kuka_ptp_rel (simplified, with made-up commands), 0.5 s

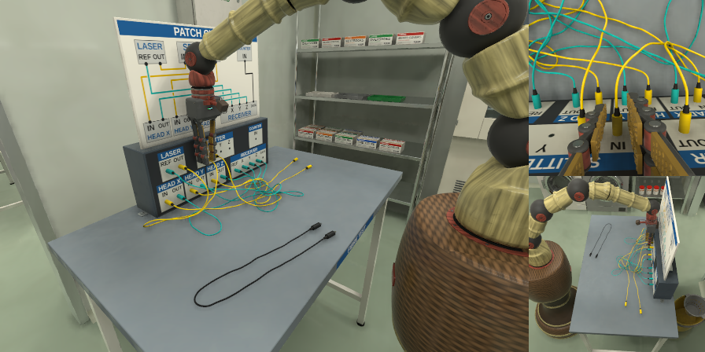R joints 3 33 20 63 -1 61 11, 767 -46 145, 5 -1 -100, 25 97 0, 25. Torso joints 204. Base. Camera 295 604 418, 36 -84 -40, -92 -39 -2

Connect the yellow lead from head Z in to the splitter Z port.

PTP_REL {A1 0.55, A2 -3.15, A3 0.00, A4 2.12, A5 -0.13, A6 1.21, A7 1.99}
